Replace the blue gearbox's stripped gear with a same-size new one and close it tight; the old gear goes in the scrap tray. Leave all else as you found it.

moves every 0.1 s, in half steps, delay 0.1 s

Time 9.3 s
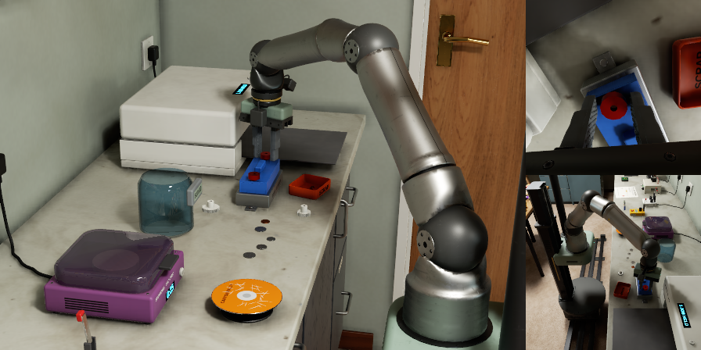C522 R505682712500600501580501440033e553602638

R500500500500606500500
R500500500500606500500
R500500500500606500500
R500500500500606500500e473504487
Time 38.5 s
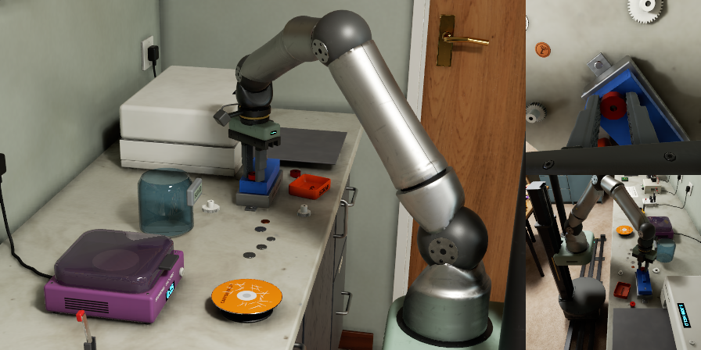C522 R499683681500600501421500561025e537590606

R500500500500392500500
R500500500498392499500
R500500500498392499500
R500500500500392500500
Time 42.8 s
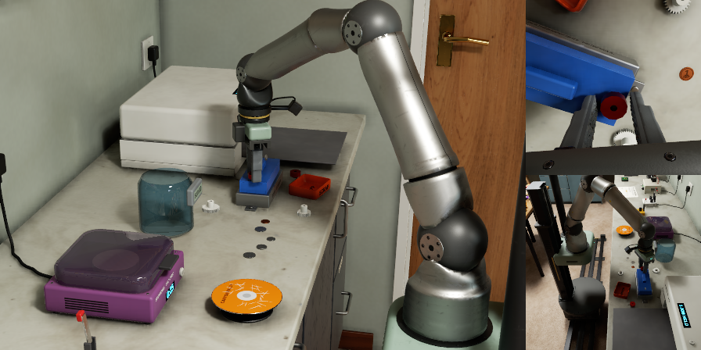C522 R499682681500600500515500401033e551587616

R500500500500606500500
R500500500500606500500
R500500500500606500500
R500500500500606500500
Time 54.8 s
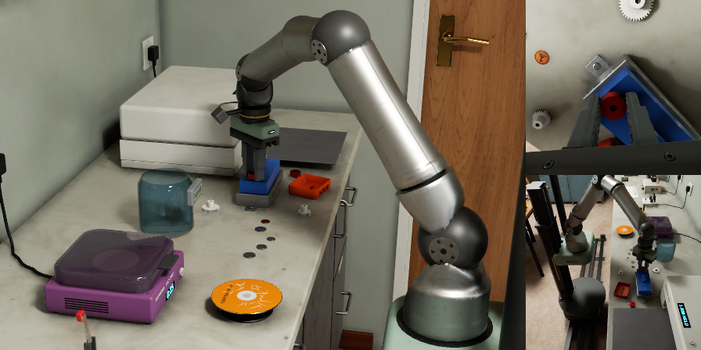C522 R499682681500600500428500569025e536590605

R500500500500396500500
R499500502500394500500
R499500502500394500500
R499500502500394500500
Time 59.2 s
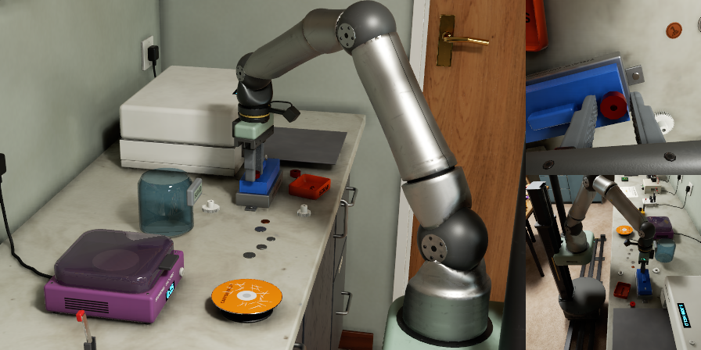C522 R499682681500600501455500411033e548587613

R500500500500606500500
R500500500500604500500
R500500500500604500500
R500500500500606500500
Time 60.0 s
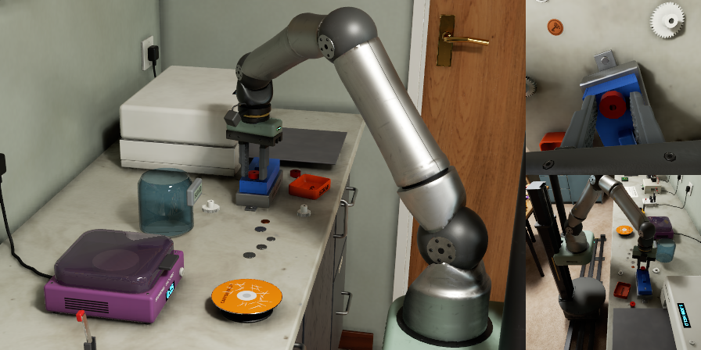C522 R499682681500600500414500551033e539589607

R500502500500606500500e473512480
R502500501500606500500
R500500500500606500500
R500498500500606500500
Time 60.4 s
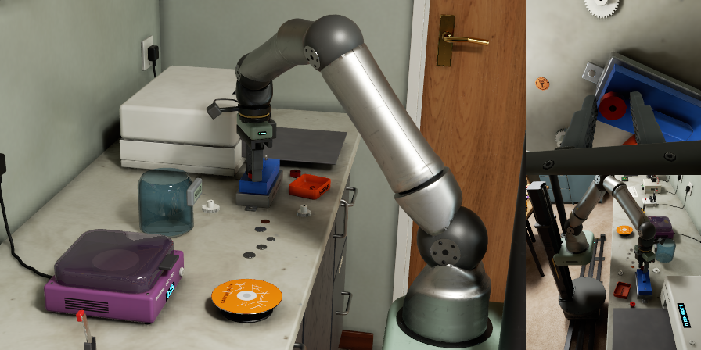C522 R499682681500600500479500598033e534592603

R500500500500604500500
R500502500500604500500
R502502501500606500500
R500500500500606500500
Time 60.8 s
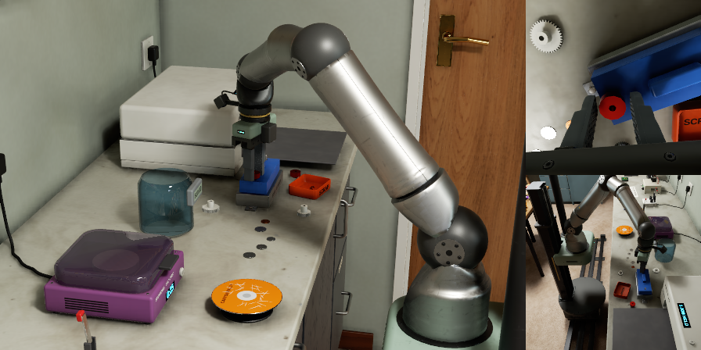C522 R499682681500600500557500582033e528594600

R500500500500598500500
R500500500501560498500
R500500500501520498500
hold
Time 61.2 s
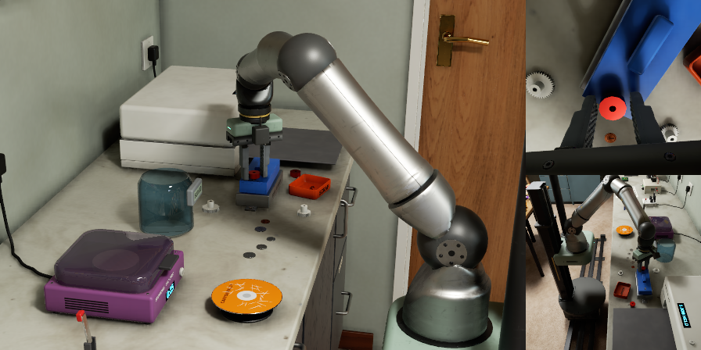C522 R499682681500600500593500538033e522598597

R500500500500500500468
hold
hold
hold
R500500500500492500500
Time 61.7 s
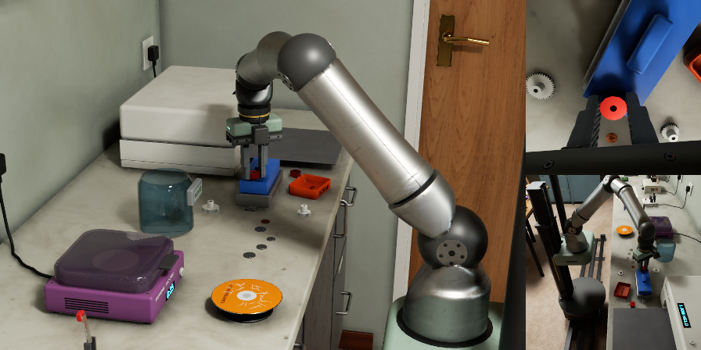C522 R499682681500600500593500537025e522598597

R500500500500454500500
R500500500500414500500
R500500500500396500500
R500500500500394500500
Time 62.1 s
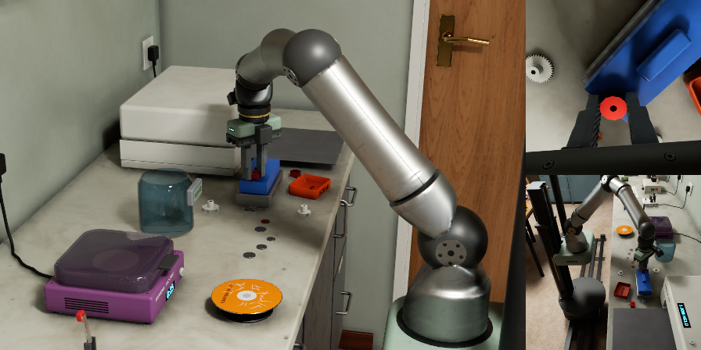C522 R499682681500600500574500567025e525596598

R502500501500394500500
R502500501500394500500
R502500501500394500500
R502498501500394500500
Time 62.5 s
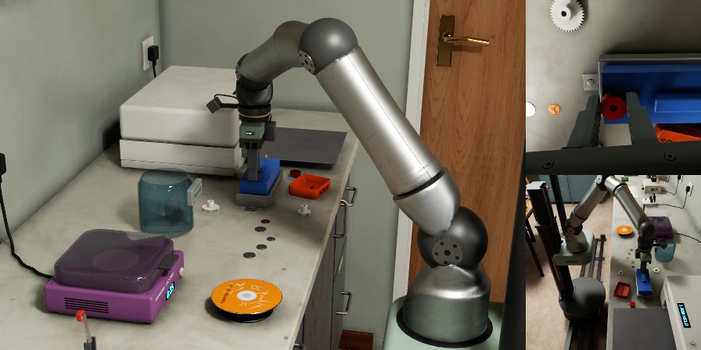C522 R499682681500600500502500600025e532592602

R502498501500394500500
R502498501500394500500
R502498501501394498500
R501498503501394498500
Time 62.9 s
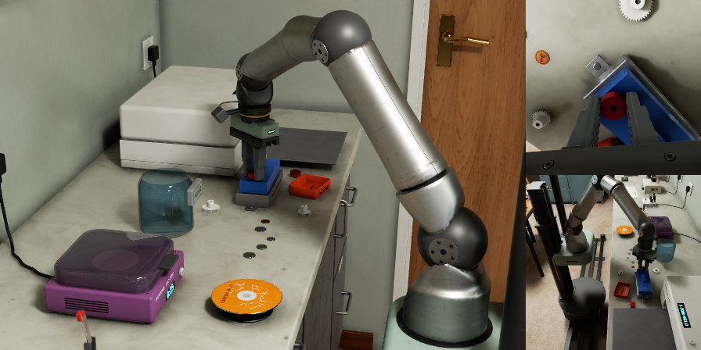C522 R499682681499600500428499569025e538590606

R501498503500396500500
R501498503500394500500
R499498502500394500500
R499498502500394500500
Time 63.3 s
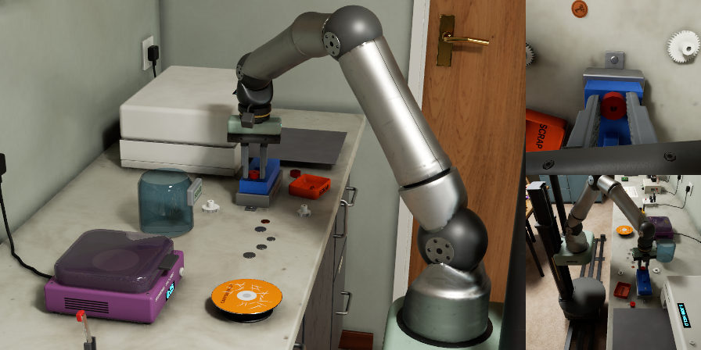C522 R499682681500600500400500495025e542588609

R499498502500394500500
R499496502500394500500
R499496502500394500500
R499496502500394500500
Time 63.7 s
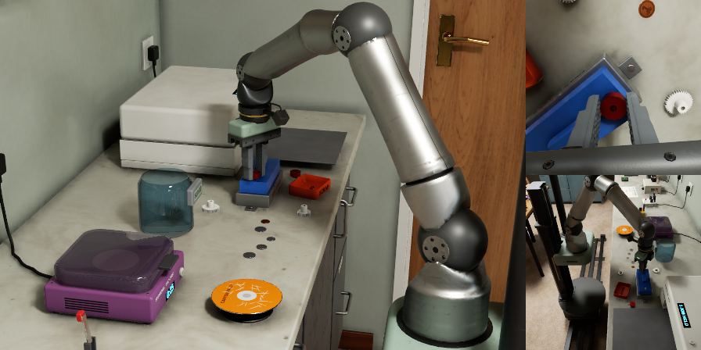C522 R499682681500600500436500423025e546588612

R499496502500394500500
R499496502502394501500
R499496502502394501500
R498496499500394500500
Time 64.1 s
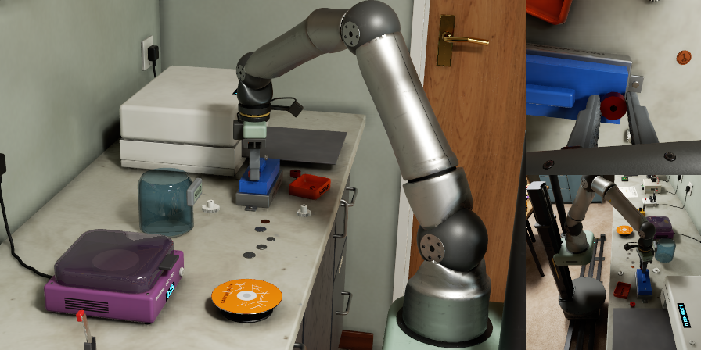C522 R499682681500600500512500401025e550587615

R498496499500394500500
R500496500500394500500
R500494500500394500500
R500494500500394500500
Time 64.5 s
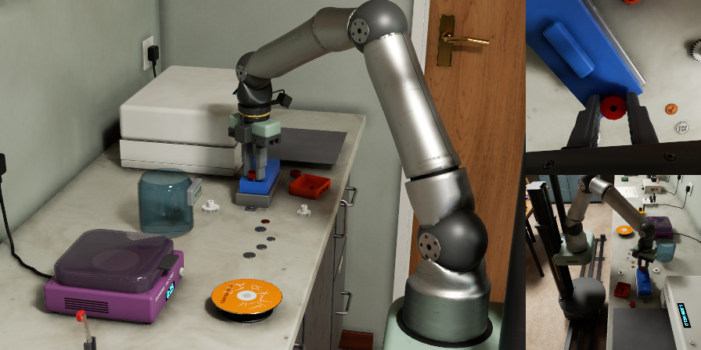C522 R499681681500600500581500441025e554587618

R500494500500394500500
R500494500500394500500
R500500500500396500500
R500502500500402500500
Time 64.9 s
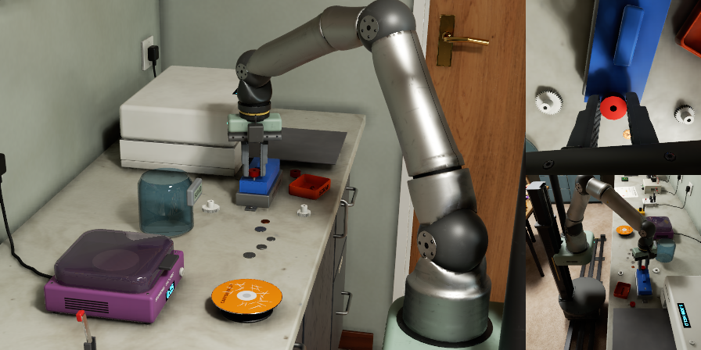C522 R499680681500600500598500520025e558588621

R501500498500440500500
R500500500500480500500
R500502500
hold
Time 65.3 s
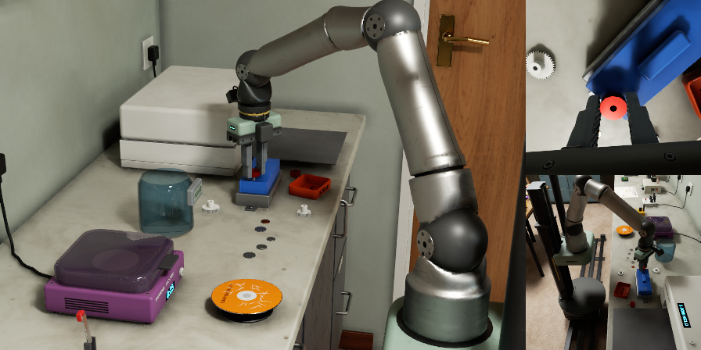C522 R499680681500600501578500562025e560588623

hold
hold
R500482500500506500500
R503464499500512500500
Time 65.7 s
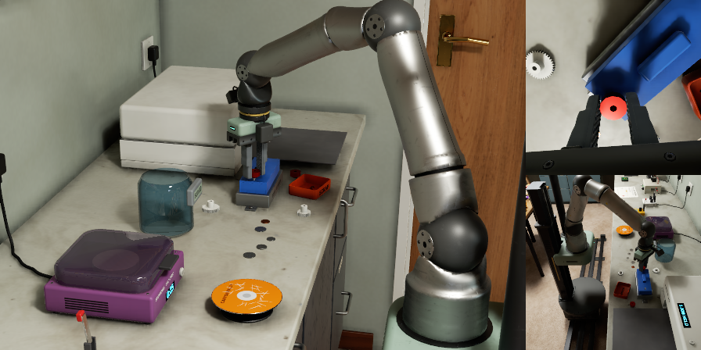C522 R499680681500600501579500562025e560588623

R518456497500514500500
R532458498500516500500
R547472497498520499500
R554494497498520499500
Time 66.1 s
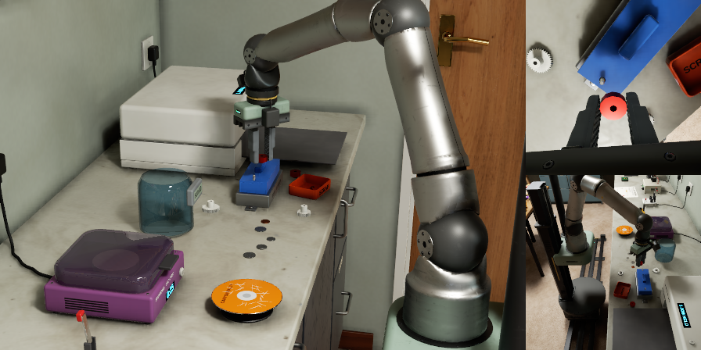C522 R504671681500600501586500552025e563585619

R551522498500518500500
R545548498500518500500
R532574498500518500500
R522588499500518500500
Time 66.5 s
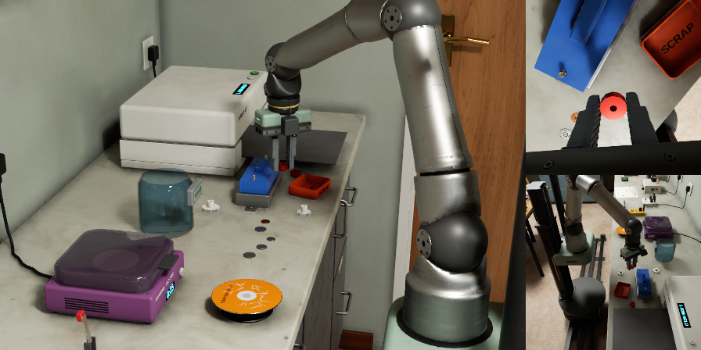C522 R515678680500600500592500539025e567582616

R511582499500518500500
R504564499500518500500
R500542500500514500500
R500524500500508500500
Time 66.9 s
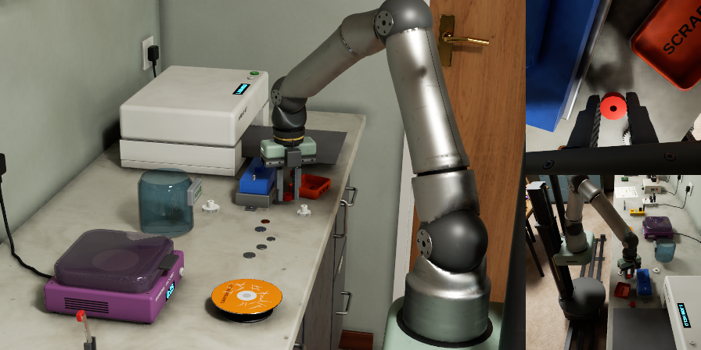C522 R517695680500600500597500525025e565586621

R500510500
hold
hold
R500502500500500500511
hold
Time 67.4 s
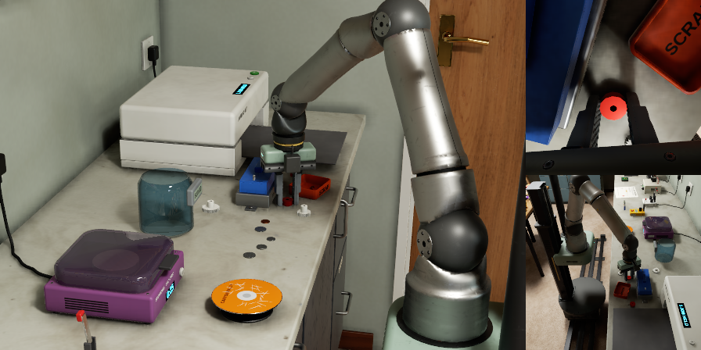C522 R517697680500600500597500523025e564586622

hold
hold
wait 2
R500478500
R500452500
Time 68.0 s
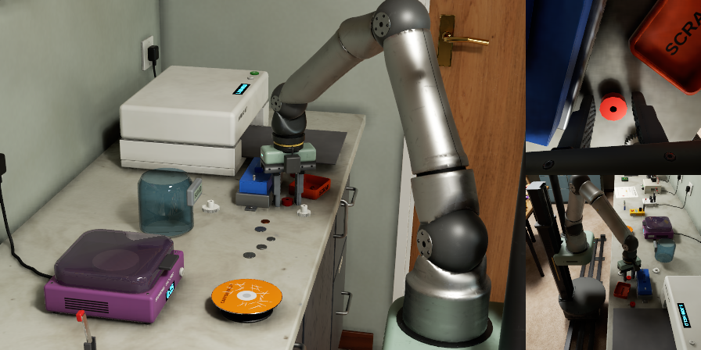C522 R517697680500600500597500523036e564587622

R497428501500506500500
R494416506500514500500
R484418516500520500500
R477432526500524500494
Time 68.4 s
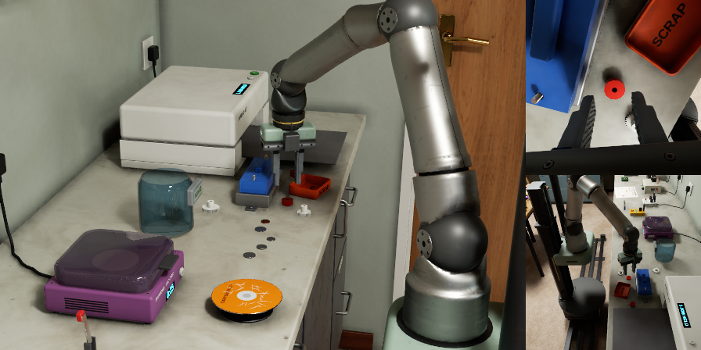C522 R516682680500600500598500518036e566583616

R467454537500524500500
R459476547500524500500
R456500551500524500500
R459518547500524500500
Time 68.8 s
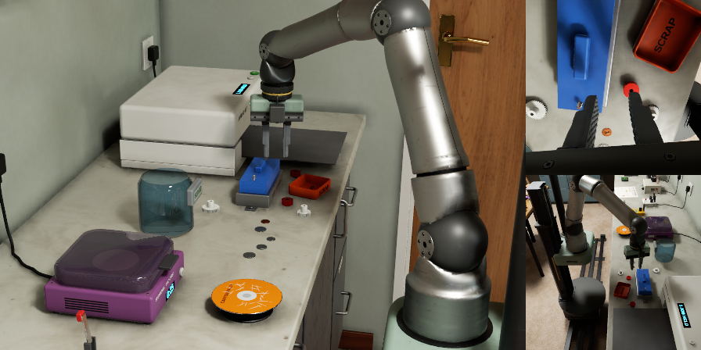C522 R509671688500600500600500500030e562586620

R469534536500524500500
R482544522500520500500
R493540508500512500500
R497534501
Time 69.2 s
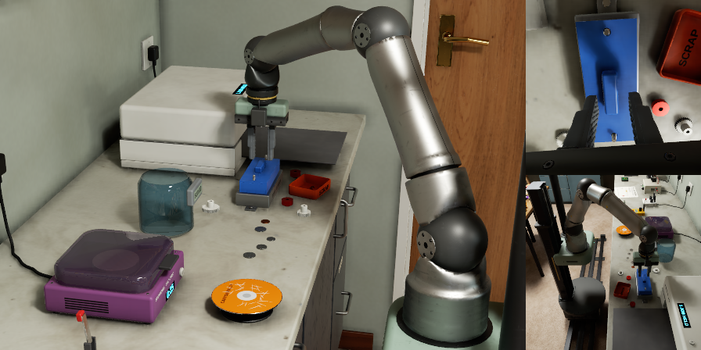C522 R502678696500600500598500482030e556593628

R500520500
R500506500
hold
hold
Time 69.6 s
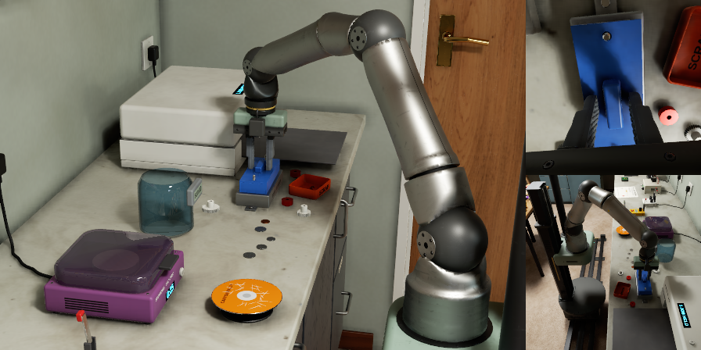C522 R502683697500600500598500480030e555594629

R500500500502500501470
hold
hold
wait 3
R500484500
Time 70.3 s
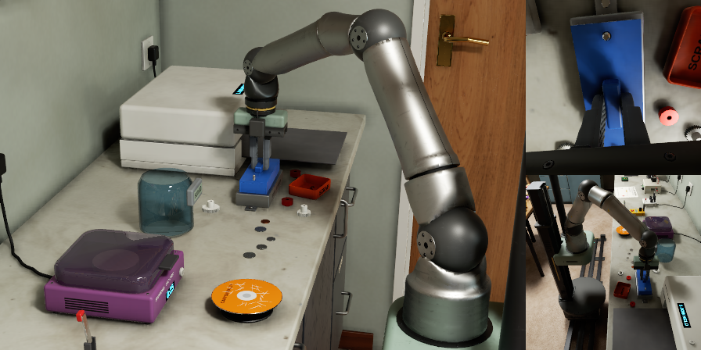C522 R502683697500600501598500480015e555594629

R500466500
R500450500
R501446498
R507454485
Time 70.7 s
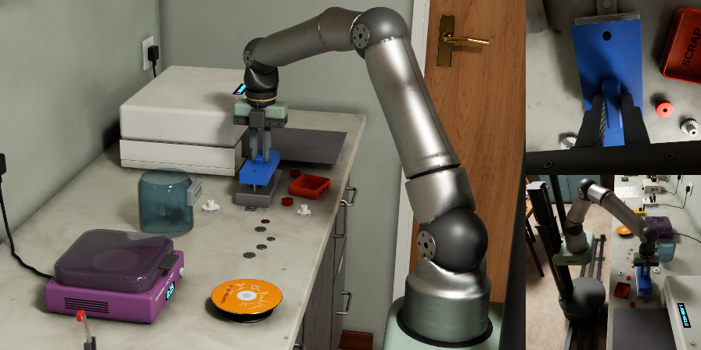C522 R502676697500600501598500480015e556592628

R513470468
R522486440
R532496416
R537502403
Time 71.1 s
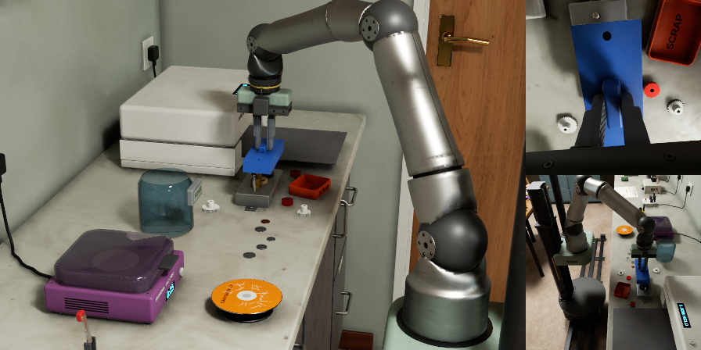C522 R505669689500600501598500480015e560587620

R538510399
R538514399
R537518401
R537524401
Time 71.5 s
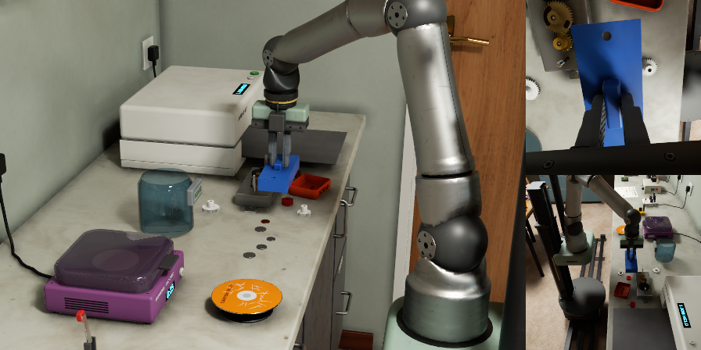C522 R513671667499600501598501480015e568577603

R536532404
R530538422
R521544442
R511550468
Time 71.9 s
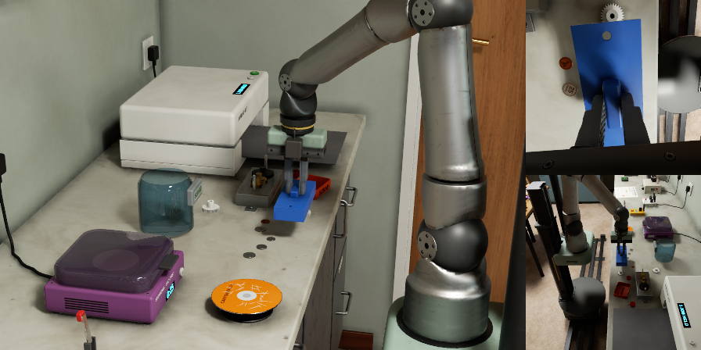C522 R521678646499600501598501480015e575574589

R504554489
R501542498
R500526500
R500512500
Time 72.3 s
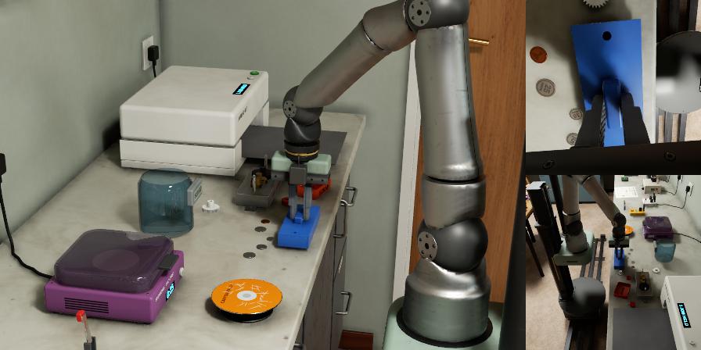C522 R523689642500600500598500480015e573574591

hold
hold
R500502500500500500515
hold
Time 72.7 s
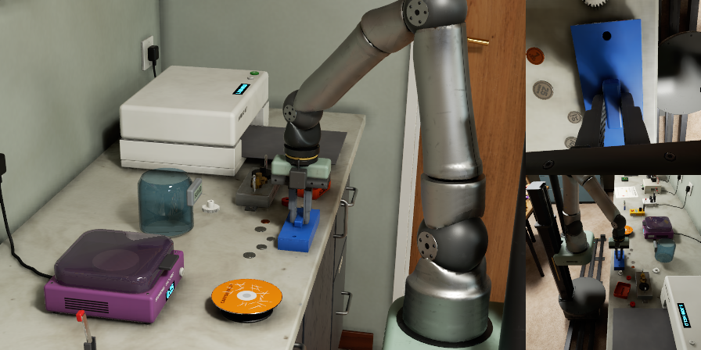C522 R523690642500600501598500480015e572574592

hold
hold
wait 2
R500478500
R499460504
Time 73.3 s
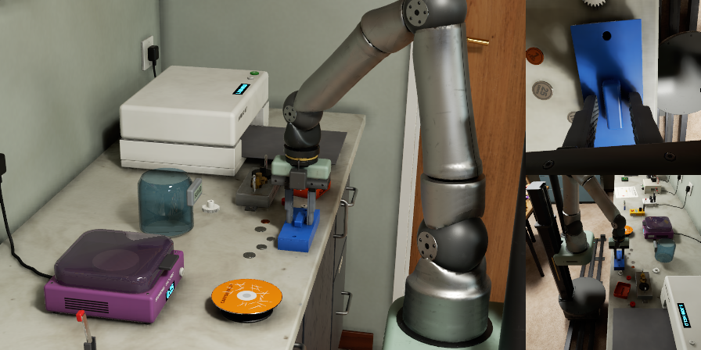C522 R523690642500600501598500480030e572574592

R494462519
R487472538
R477478562
R468480582498500499496
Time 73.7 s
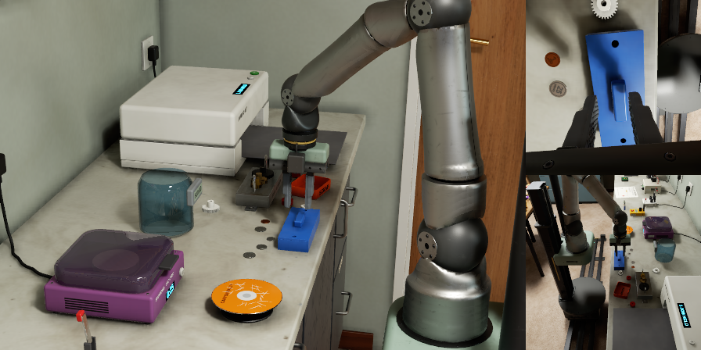C522 R521683646500600501598501480030e573574591

R464486596
R464488596
R464490596
R464490596502500501500
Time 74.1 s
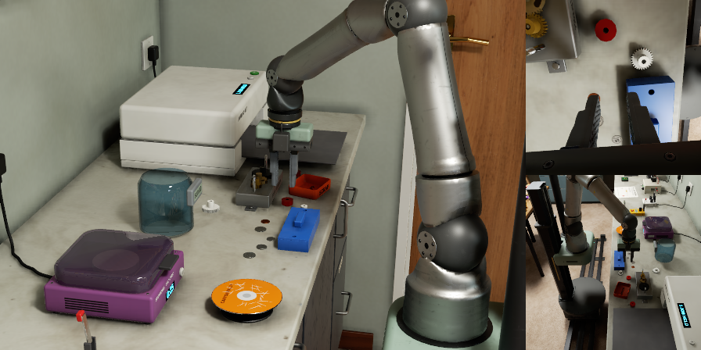C522 R514679666500600499598500480026e566579606

R464492596
R465492594
R468494582
R474496565
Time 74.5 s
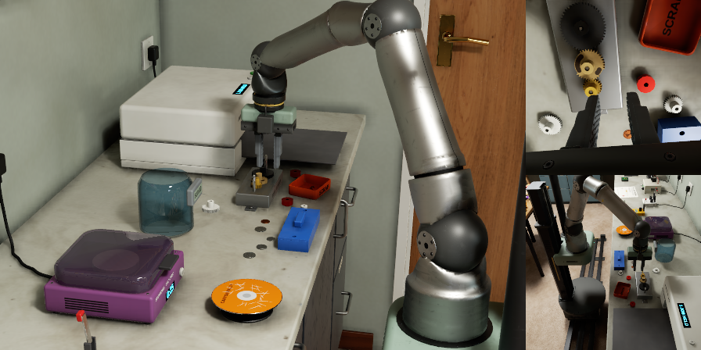C522 R506677688500600500598500480026e558587621

R486498535
R496500511
R500498500
hold
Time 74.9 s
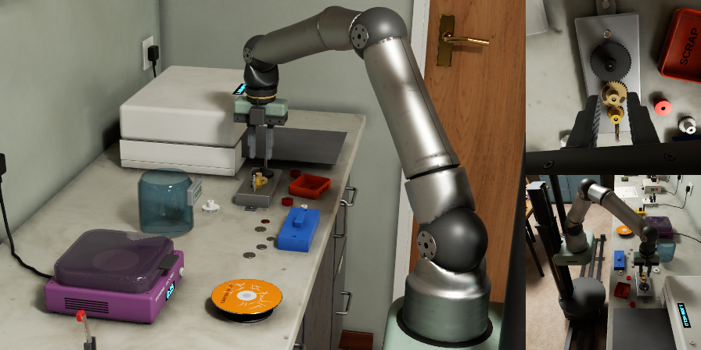C522 R502676697500600500598500480026e555593628

R499502497
R497516489
R496532482
R497536484
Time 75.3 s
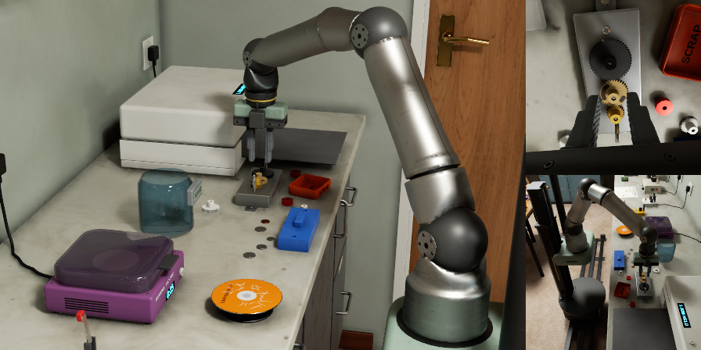C522 R502679695500600500598500480026e555592627

R499536491
R499532496
R500526500
R500514500
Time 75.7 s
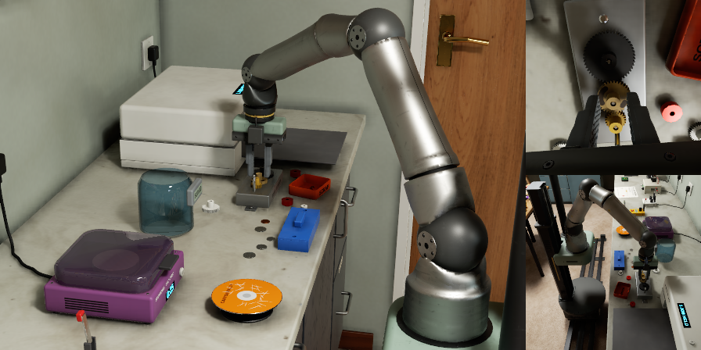C522 R501686693500600500598500480026e554593628

hold
R500500500
hold
R500500500500500500474
hold
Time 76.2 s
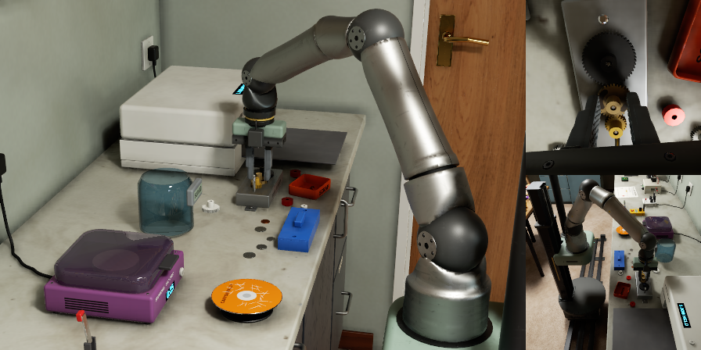C522 R501687693500600500598500480026e554594628

hold
hold
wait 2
R500486500
R500472500
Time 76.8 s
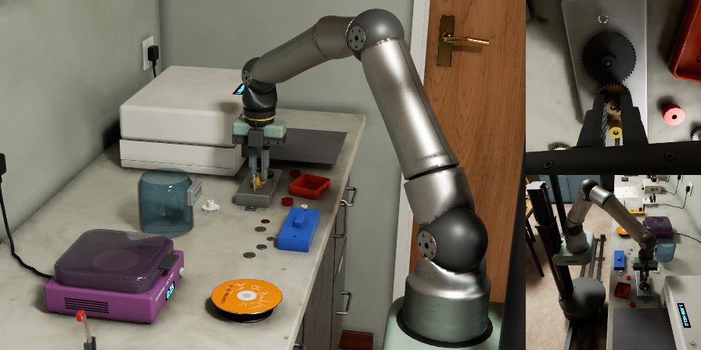C522 R501687693500600500598500480013e554594628

R500464500
R504466501
R518474504
R535484508
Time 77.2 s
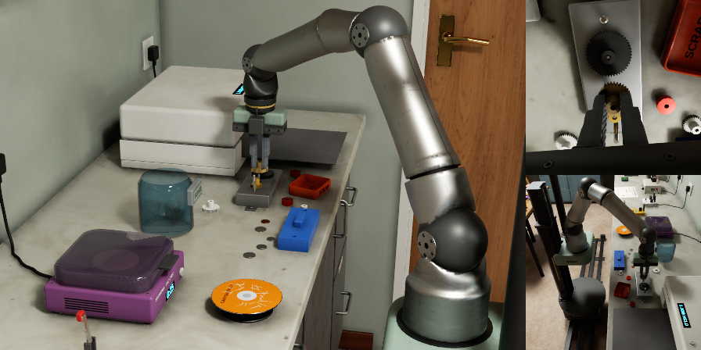C522 R502680693500600500598500481013e555592626

R559498513
R577512517
R587522518
R585526518
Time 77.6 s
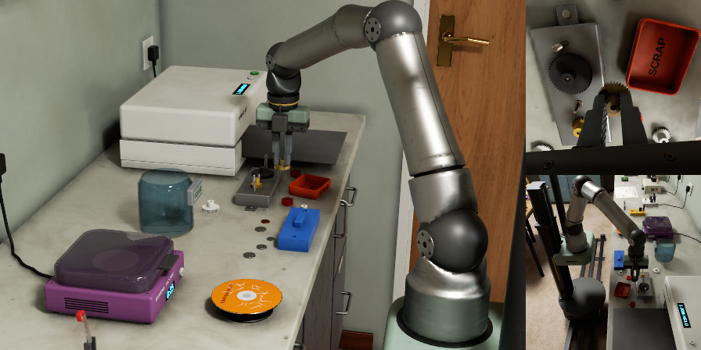C522 R516680696500600500598500480013e561589625

R569528514
R547528511
R523518506
hold
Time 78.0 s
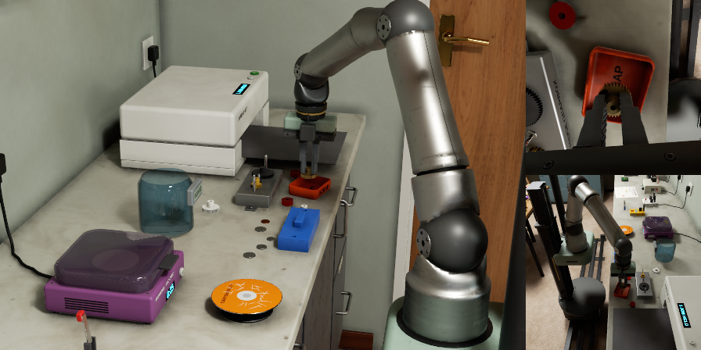C522 R530686699500600500598500480013e566588626

hold
hold
R500522500
R500542500
R500540500
